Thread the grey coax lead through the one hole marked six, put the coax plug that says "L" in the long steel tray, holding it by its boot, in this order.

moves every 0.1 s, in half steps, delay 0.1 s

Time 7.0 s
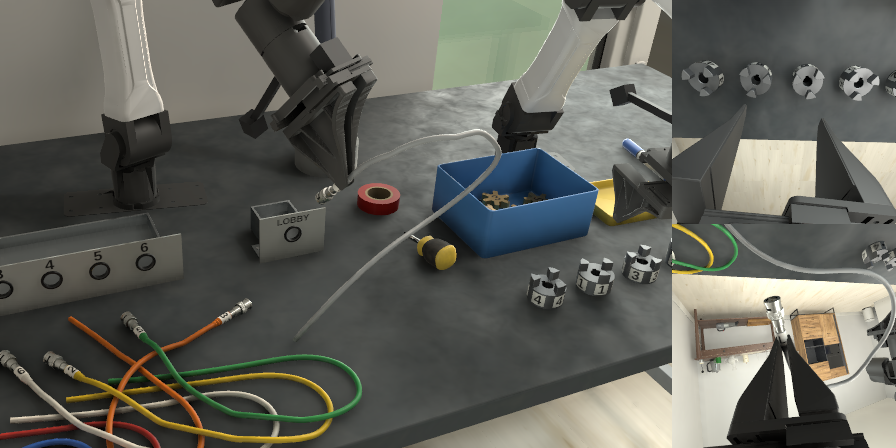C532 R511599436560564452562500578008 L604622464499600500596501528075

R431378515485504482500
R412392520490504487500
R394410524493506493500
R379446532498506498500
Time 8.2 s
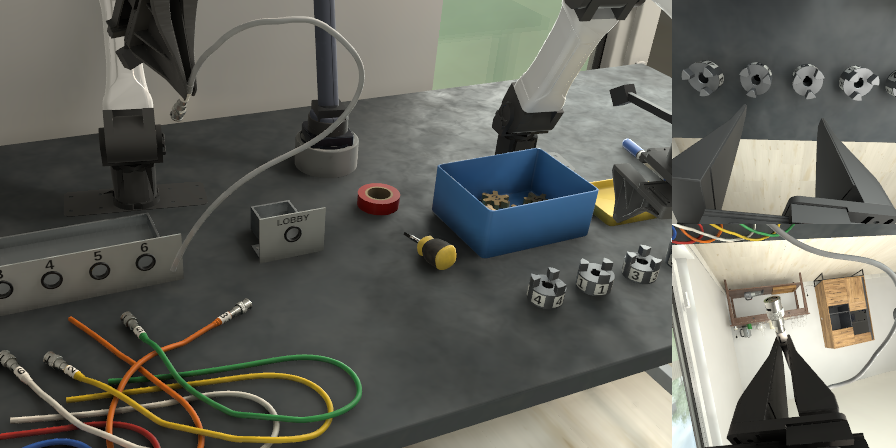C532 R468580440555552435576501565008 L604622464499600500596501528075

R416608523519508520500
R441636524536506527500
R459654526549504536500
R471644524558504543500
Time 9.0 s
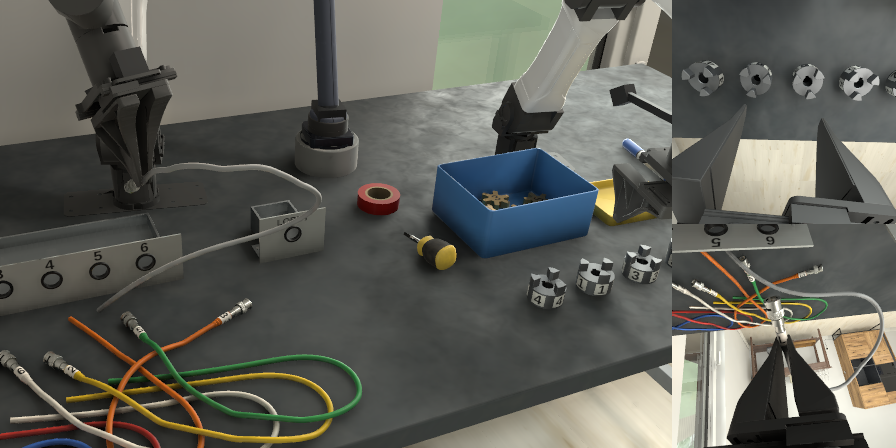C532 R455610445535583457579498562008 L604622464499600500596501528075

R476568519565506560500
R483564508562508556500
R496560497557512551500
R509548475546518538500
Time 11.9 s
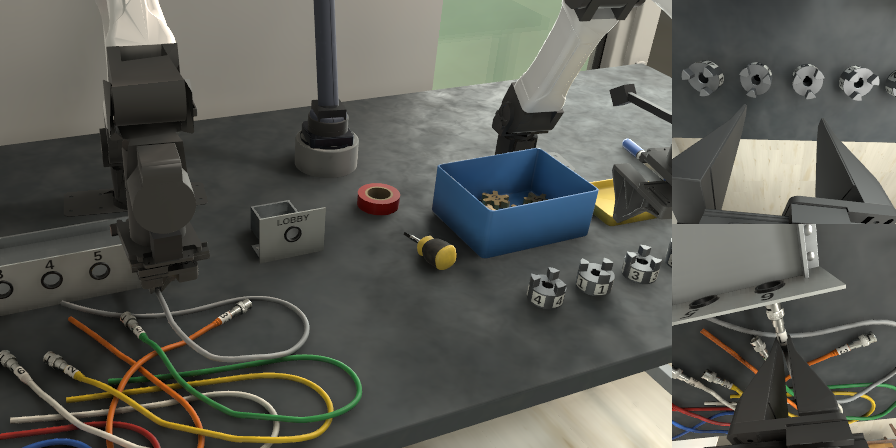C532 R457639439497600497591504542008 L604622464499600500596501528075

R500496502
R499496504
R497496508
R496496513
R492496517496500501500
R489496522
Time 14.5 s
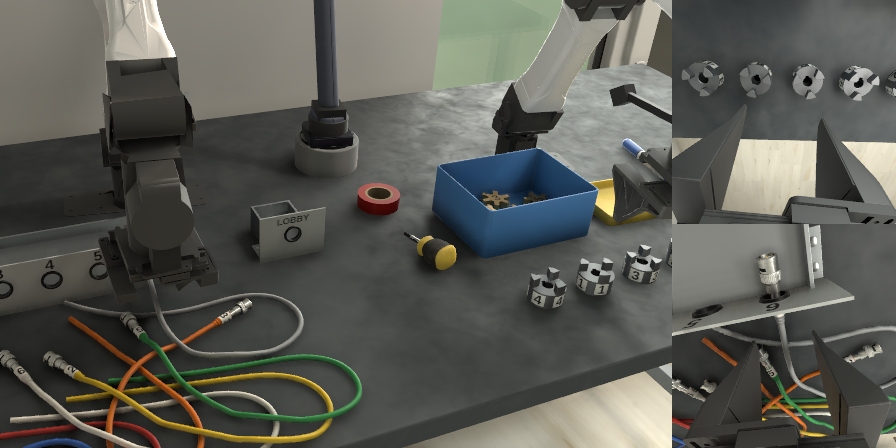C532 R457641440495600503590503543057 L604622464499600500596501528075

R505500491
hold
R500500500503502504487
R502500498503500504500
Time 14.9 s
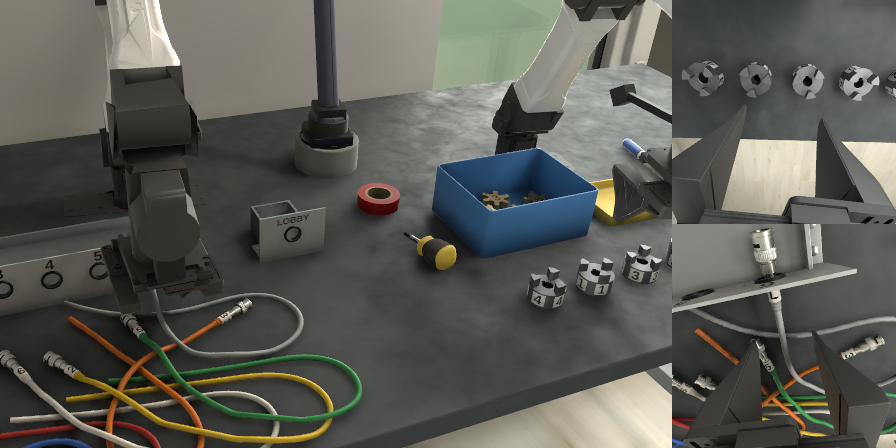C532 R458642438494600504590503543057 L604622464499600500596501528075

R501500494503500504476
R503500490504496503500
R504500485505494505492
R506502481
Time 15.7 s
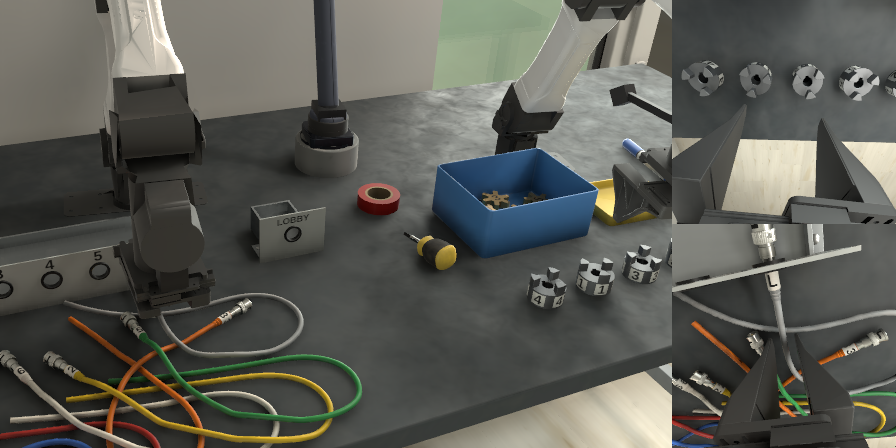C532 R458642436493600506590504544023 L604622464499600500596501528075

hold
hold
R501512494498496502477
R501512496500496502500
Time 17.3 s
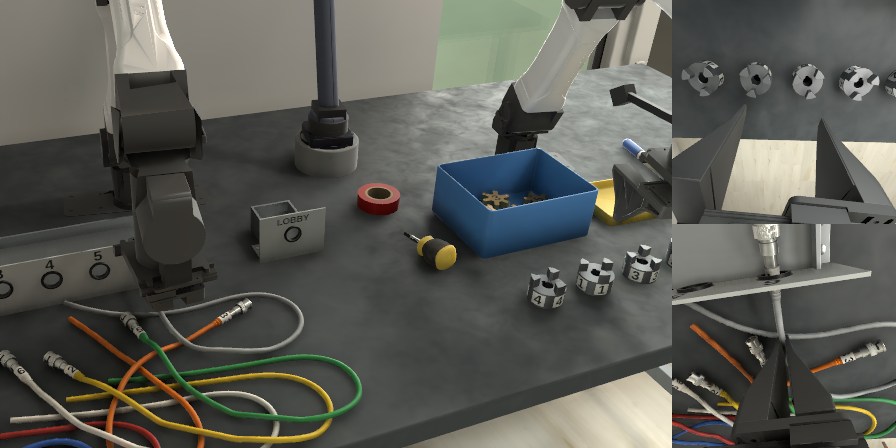C532 R458642438495600502587504550004 L604622464499600500596501528075

R485490552493476493500
R486494546
R491494536
hold
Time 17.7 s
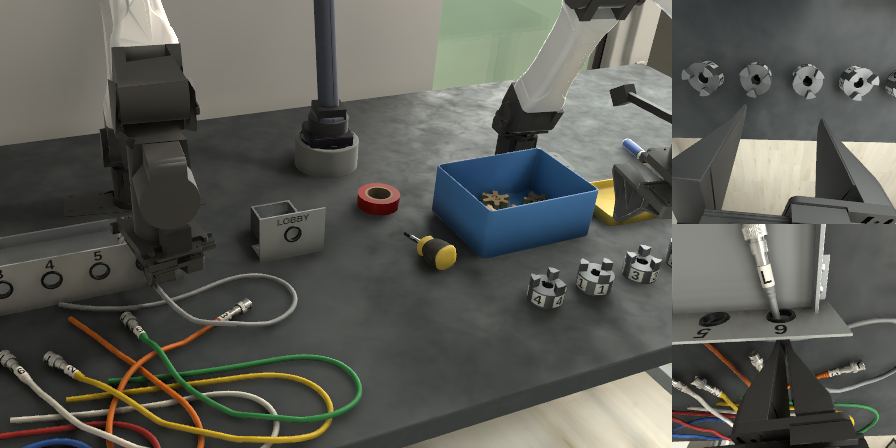C532 R455641445497600499582503557004 L604622464499600500596501528075

R500498512496492497500
hold
hold
R504498501
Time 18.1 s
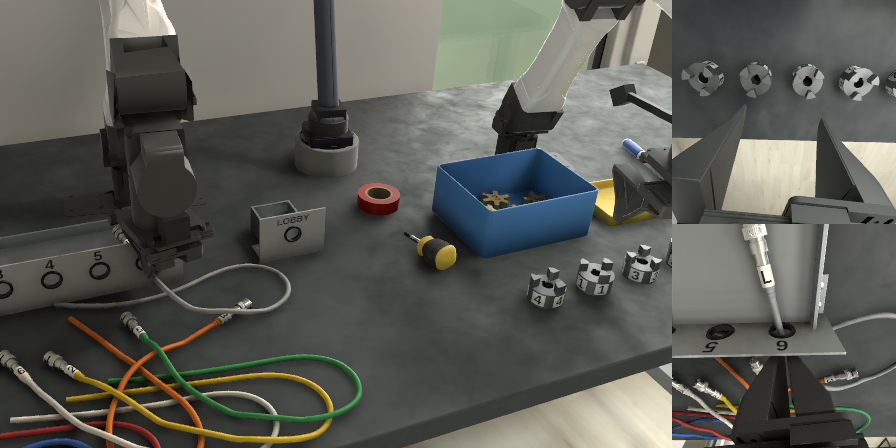C532 R454640448498600498581503559004 L604622464499600500596501528075

hold
R504498501497496496521
R504498503
R503494506500496498500
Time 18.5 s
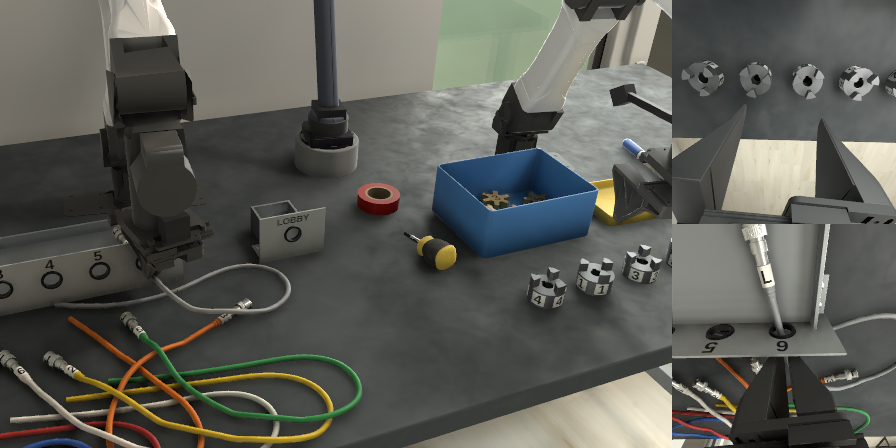C532 R454640448498600497581503559016 L604622464499600500596501528075

R503478508502496498500
R503458508504496499500
R501430508
R497404508499496496500
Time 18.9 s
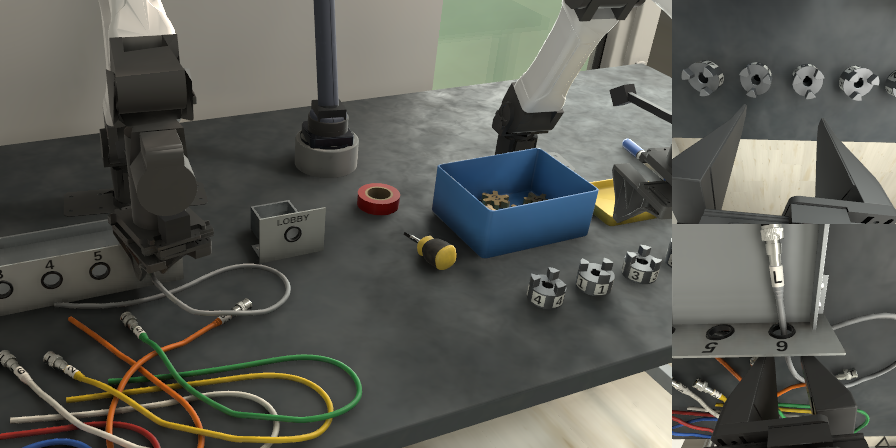C532 R454640449498600498581503559025 L604622464499600500596501528075

R487404522493496493500
R472420548488496487500
R458454566484496486500
R449488571482498484500
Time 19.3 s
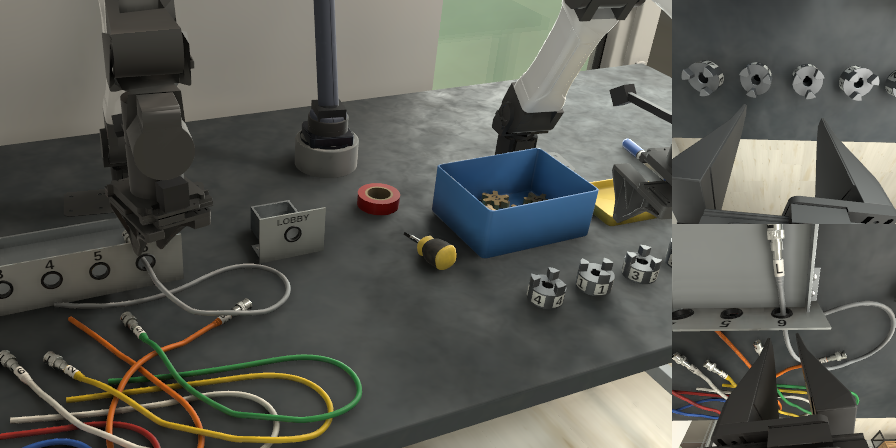C532 R454630449500600495580503560025 L604622464499600500596501528075

R451516573488498489500
R462528560493498493500
R479524535495498495500
hold
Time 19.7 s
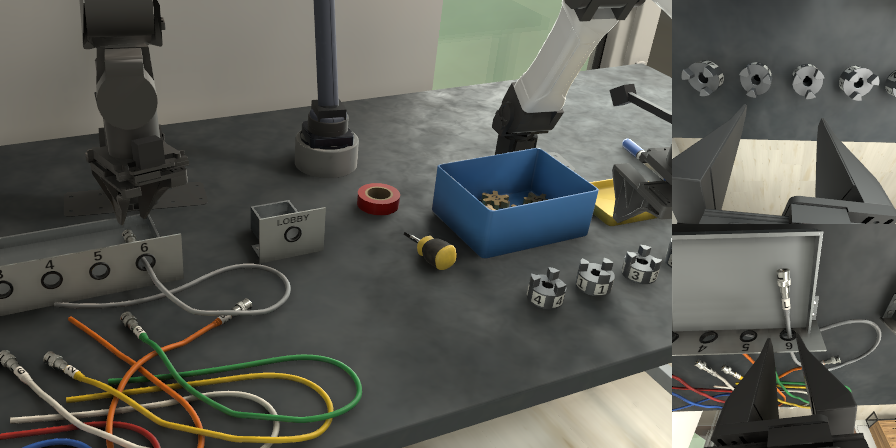C532 R447628459504599488581503558025 L604622464499600500596501528075

hold
hold
R505522491498506498497
R507538489498516500500
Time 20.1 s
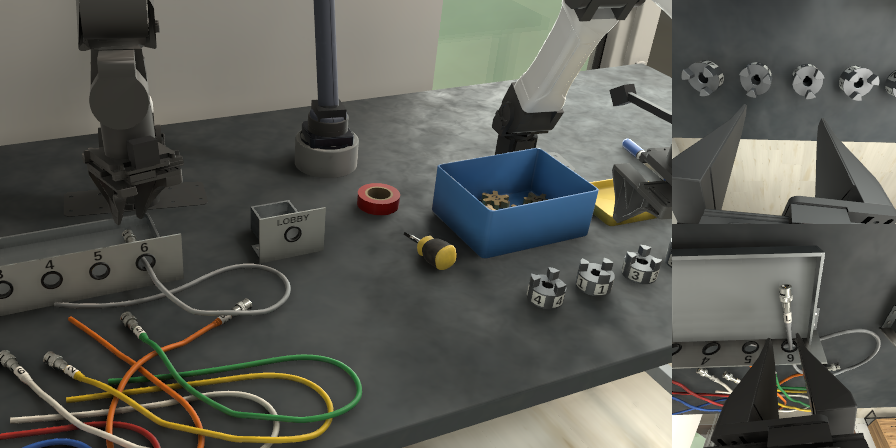C532 R445629461505599487581503558025 L604622464499600500596501528075

R511560490498522500500
R511574492500526502500
R508576497502524502500
R506564501502518502500
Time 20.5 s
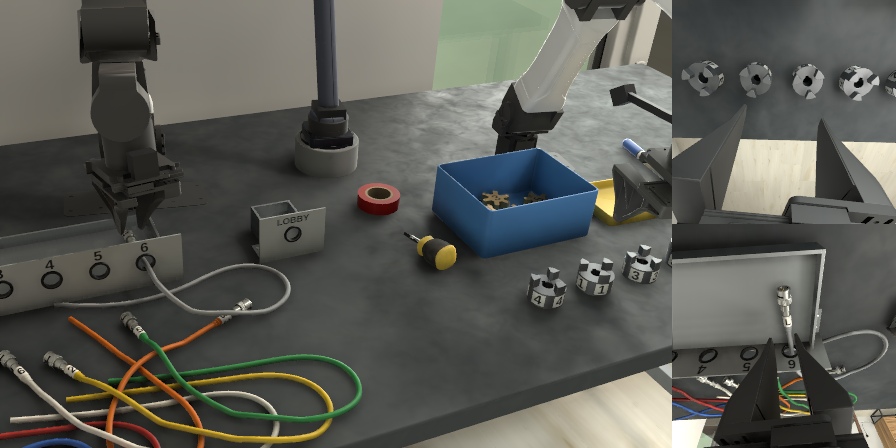C532 R446634460505599487584503554022 L604622464499600500596501528075

R504548501500512502500
R502534502500506502500
R502524502
hold
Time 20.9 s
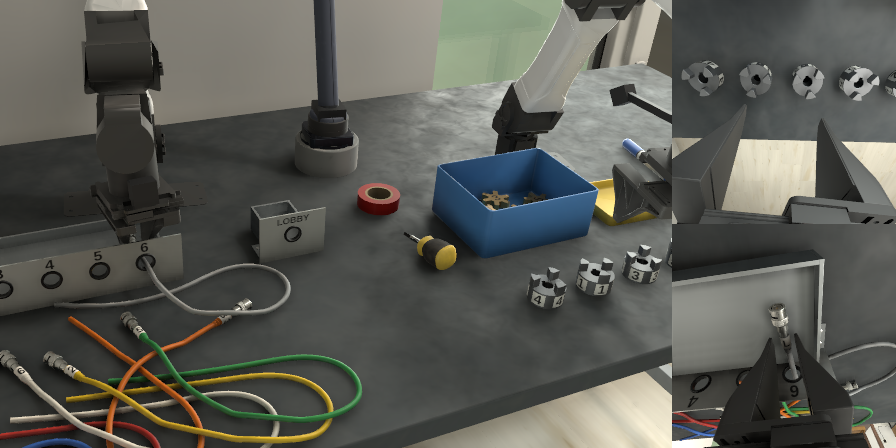C532 R447641461503599489587502549022 L604622464499600500596501528075

hold
R500514502500502502478
hold
hold
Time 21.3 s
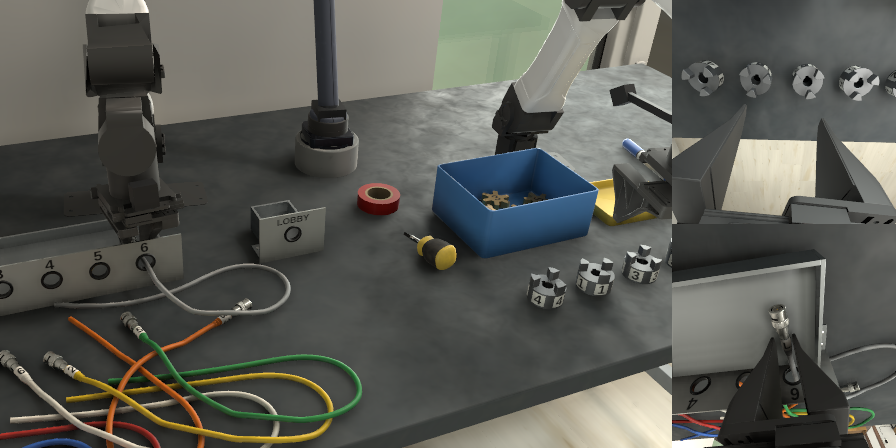C532 R447641461503599488587503549009 L604622464499600500596501528075

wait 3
R501492506502488500500
R499474506502474498500
R493466511502460498500
R488462516504450499500
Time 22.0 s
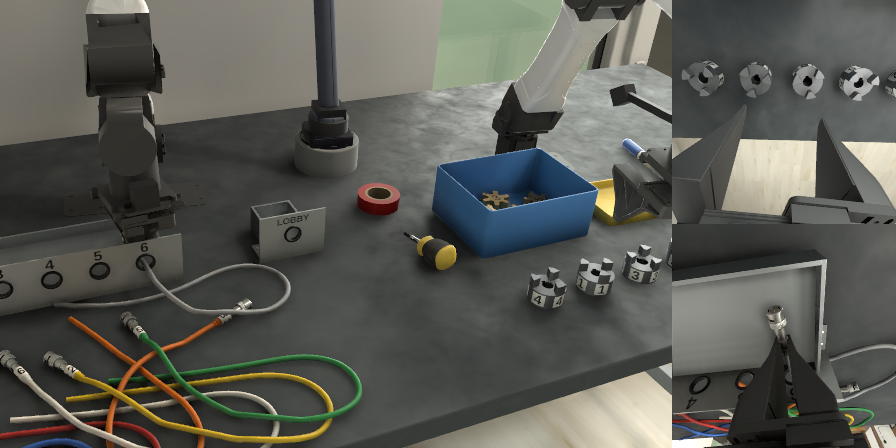C532 R446641461503599489586503551008 L604622464499600500596501528075

R481474525506448499500
R478494529508452501500
R483510521504464501500
R489520510500476500500
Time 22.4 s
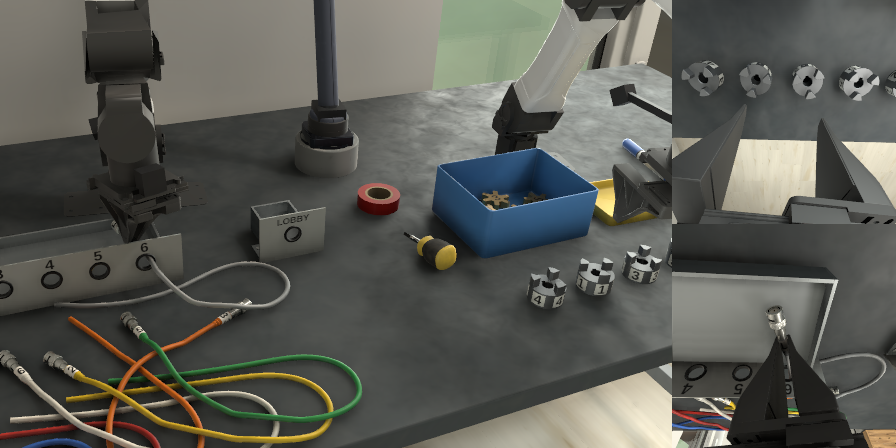C532 R445638463504599491575503566008 L604622464499600500596501528075

R491528509
R495526507502492498500
R498520502
hold
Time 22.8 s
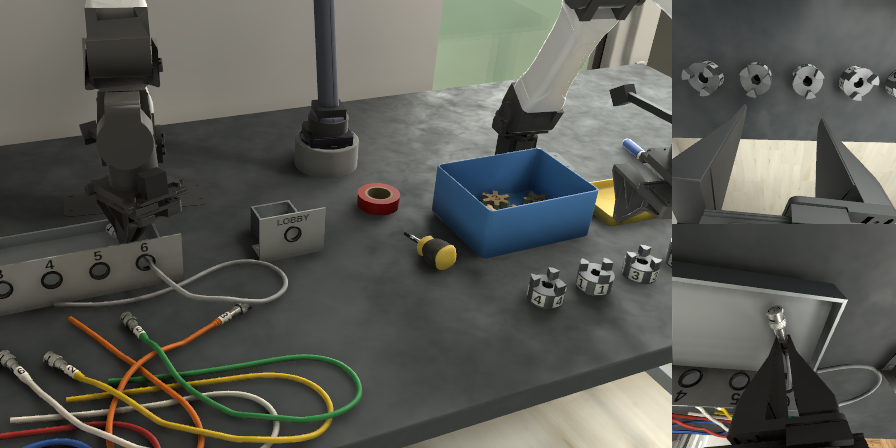C532 R443641464504600492571503571008 L604622464499600500596501528075

hold
hold
R501508506504498497510
R501506506504498497517
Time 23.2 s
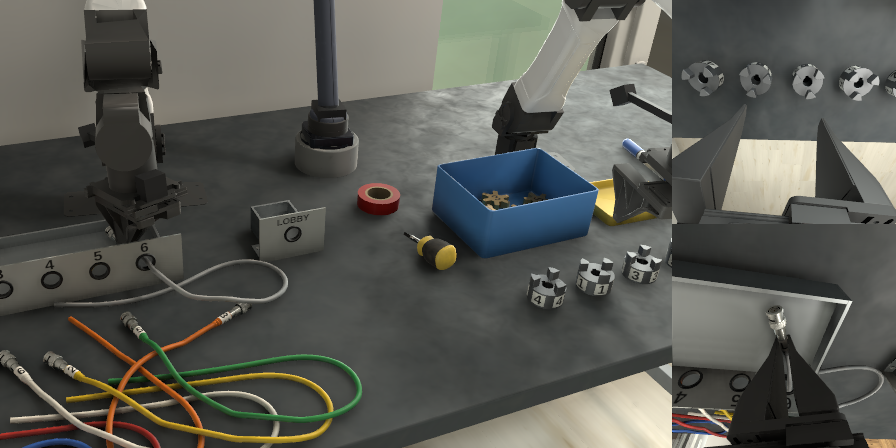C532 R443641464504600491570503571008 L604622464499600500596501528075

R501496506
R501482508504498499506
R500464512504500501500
R498446518508502503517
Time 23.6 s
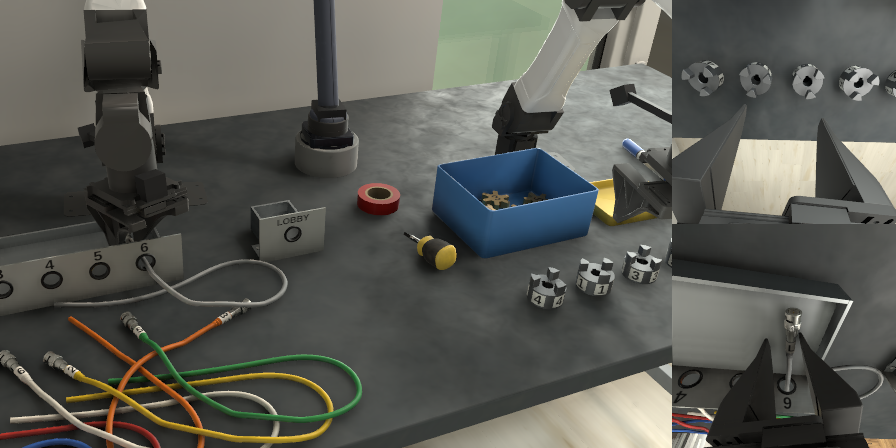C532 R443641464504600492570503571031 L604622464499600500596501528075

R498422514513504508500
R501406508518506514505
R508394499521506517500
R513394492523504519500
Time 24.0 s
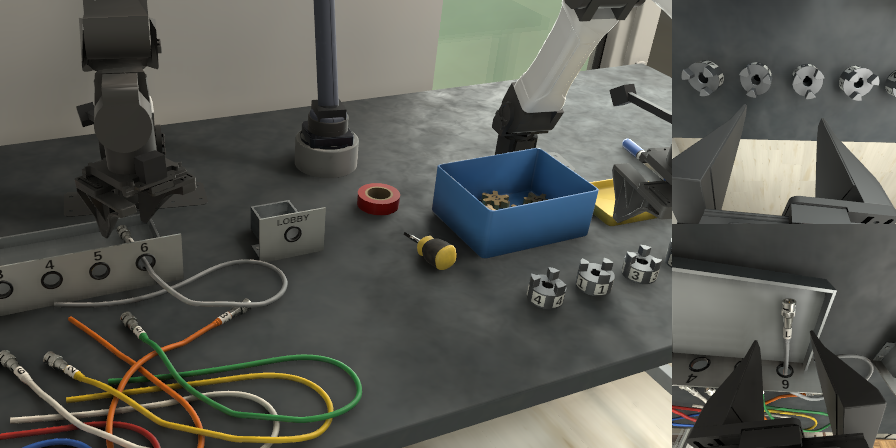C532 R443633464503600495570502571053 L604622464499600500596501528075

R516410486519504518500
R516428482512502513500
R511452488
R503472496
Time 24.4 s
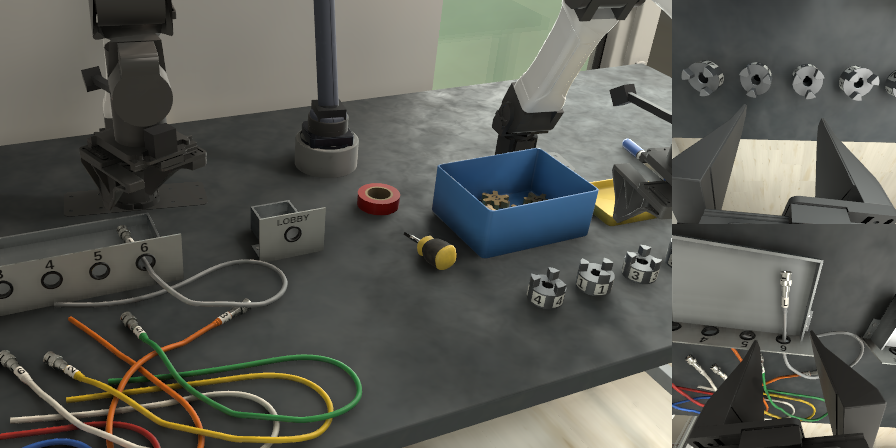C532 R446621460497600500570502571053 L604622464499600500596501528075

hold
hold
hold
hold
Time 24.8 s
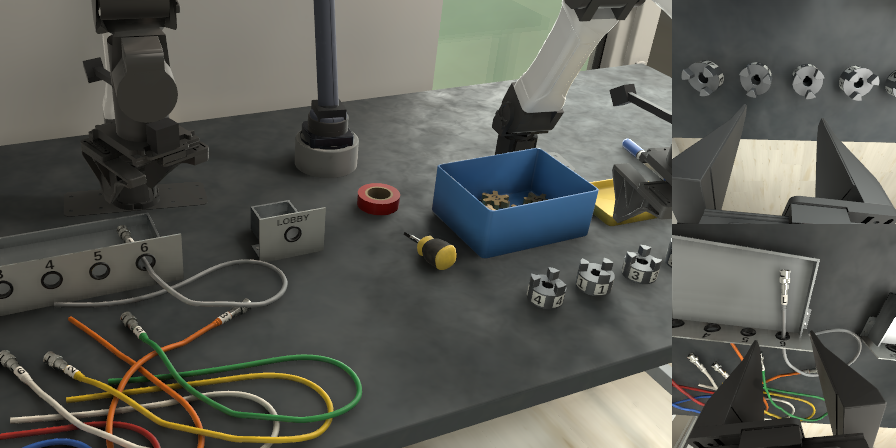C532 R446619461496600503570501571053 L604622464499600500596501528075

hold
hold
hold
hold
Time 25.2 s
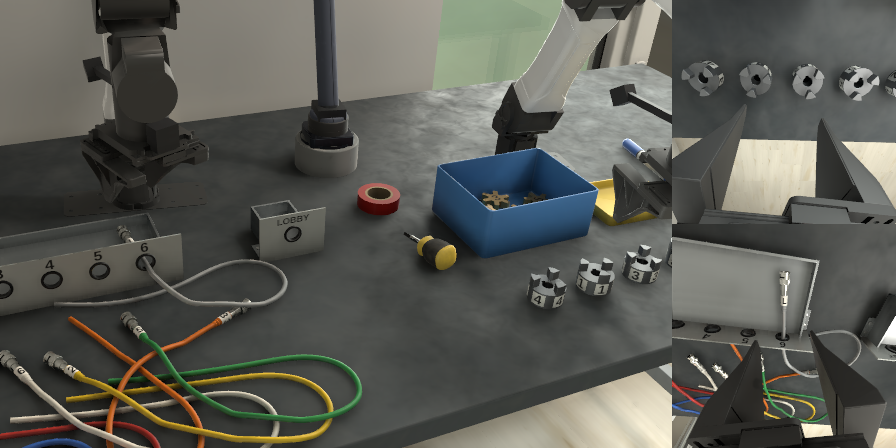C532 R446619461496600503570501571053 L604622464499600500596501528075

hold
hold
hold
hold
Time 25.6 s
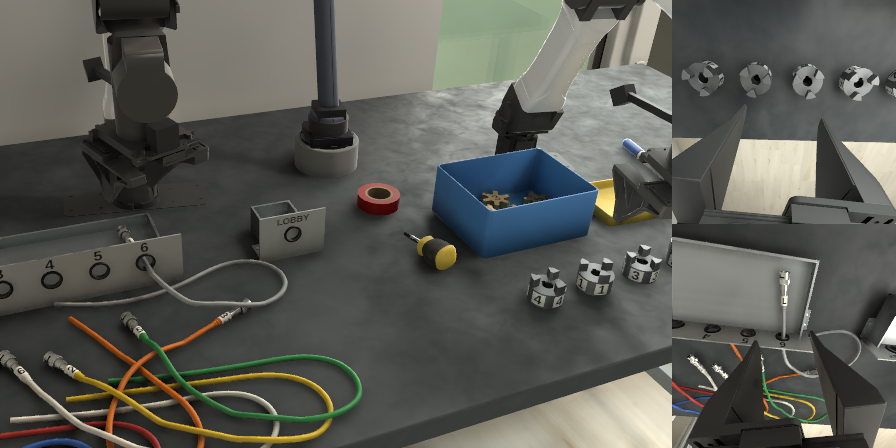C532 R446619461496600503570501571053 L604622464499600500596501528075

done
